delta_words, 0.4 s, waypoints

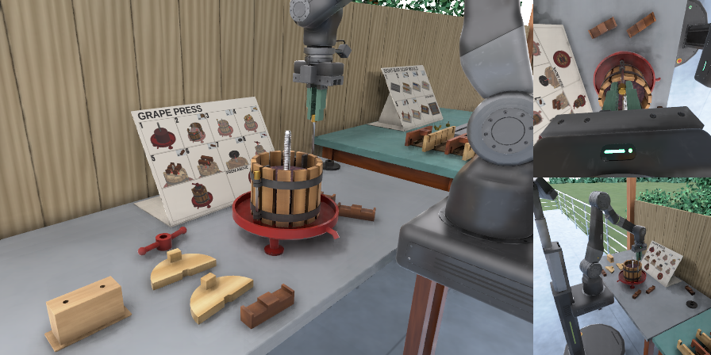R 118 168 910, 0 100 0, 70 0 -71, 12. Base. Camera 440, 1 34 94, 100 -2 0

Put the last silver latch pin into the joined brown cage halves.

R down 8 tipaway 0 close 12 B500500500
